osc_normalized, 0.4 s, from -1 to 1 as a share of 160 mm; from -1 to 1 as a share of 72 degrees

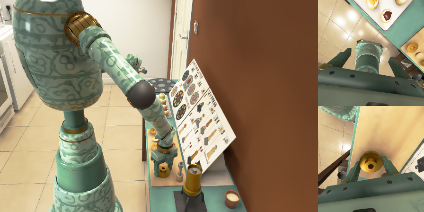R 255 -451 24, -1 0 -100, 100 9 -1, 62. L 346 35 142, 0 0 -100, 0 -100 0, 110. Base. Camera -252 -1186 881, 46 73 -51, 86 -51 4

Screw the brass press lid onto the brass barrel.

[0.004, -0.038, 0.393, -0.001, -0.001, 0.100, 0.04, 0.000, 0.000, 0.000, 0.000, 0.000, 0.000, -1.00, 0.000, 0.000, 0.000]
